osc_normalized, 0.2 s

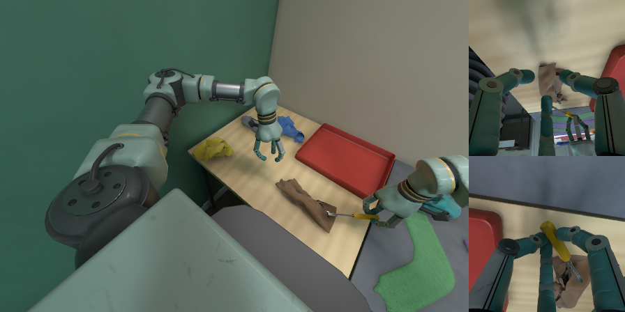R 524 -187 61, 0 0 -100, -91 42 0, 9, tips 0 -8 146, 19 12 147, -6 3 147. L 474 186 125, -2 -32 -95, 96 26 -11, 39, tips 0 28 147, 24 -14 146, -24 -14 146. Base. Camera 86 50 591, 49 41 -77, 64 -77 0

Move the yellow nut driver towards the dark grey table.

[-0.002, 0.010, -0.005, 0.000, -0.001, 0.230, 1.00, 0.000, 0.000, 0.000, 0.000, 0.000, 0.000, 0.000, 0.000, 0.000, 0.000, 0.000, 0.000, 0.000, 0.000, 0.000, 0.44, 0.000, 0.000, 0.000, 0.000, 0.000, 0.000, 0.000, 0.000, 0.000, 0.000, 0.000, 0.000]
